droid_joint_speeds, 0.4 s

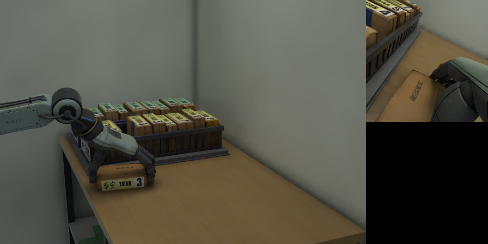R joints 17 -10 108 13 -60 -1, 513 -57 21, 7 19 -98, 97 -24 2, 115, tips 20 -18 144, 27 133 144, 5 131 147, -16 131 143. Torso joints 678. Base. Camera 68 -1221 521, 46 84 -27, 88 -48 -1

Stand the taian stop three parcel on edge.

[0.00, 0.00, 0.03, 0.00, -0.03, 0.00, 0.00, -0.003, -0.003, -0.001, 0.000, -0.002, 0.000, 0.000, -0.003, 0.000, 0.000, -0.003, 0.000, 0.000, 0.000, 0.000, 0.000]
